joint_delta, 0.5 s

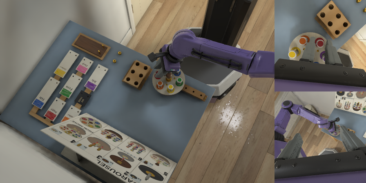R joints 144 63 85 122 121 70 -5, 356 -66 582, 24 75 -61, 83 -49 -27, 94. L joints 79 50 76 119 36 65 29, 469 102 108, 35 -24 -91, -56 -83 0, 27. Torso joints 808. Camera 775 455 1137, -17 -31 -93, -75 66 -9

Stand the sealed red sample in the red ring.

R499501499502499498500500 L591593543647505688594553 T501
